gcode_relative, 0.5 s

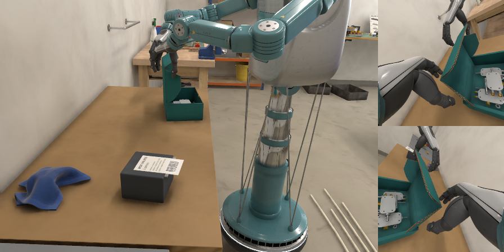R 537 -120 1057, 2 18 -98, 68 72 14, 71, tips 15 4 124, 21 90 125, 4 90 125. L 538 100 1056, 1 -18 -98, -68 72 -14, 71, tips 15 -4 124, 21 -89 125, 4 -90 126. Base. Camera 614 1260 1331, -14 -91 -40, -99 14 2

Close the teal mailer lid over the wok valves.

T1 G91 G1 X-15.4 Y10.4 Z-4.8 A2.3 B-2.9 C-11.3 S58.4
T1 M100 (thumb) 0.0 7.9 0.0
T1 M100 (index) 0.0 -4.5 0.0
T1 M100 (middle) 0.0 -3.5 -0.2
T2 G91 G1 X-15.0 Y-10.5 Z-4.9 A-2.4 B-2.5 C11.0 S55.7
T2 M100 (thumb) -0.7 -9.7 0.0
T2 M100 (index) -0.2 8.7 0.0
T2 M100 (middle) -0.1 5.6 -1.0
